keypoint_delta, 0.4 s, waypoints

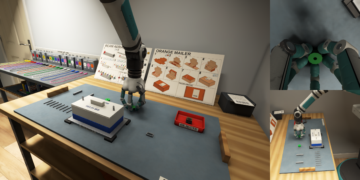R 7 311 546, 0 100 0, -81 0 58, 28, tips 0 -21 147, 21 -7 147, 13 17 147, -13 18 146, -21 -7 147. Base. Camera 338, 2 38 92, 100 -5 0

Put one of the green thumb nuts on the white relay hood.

R500501500483500512518500488t500506498i493502498m495493498r505495498l508503498 B500500500
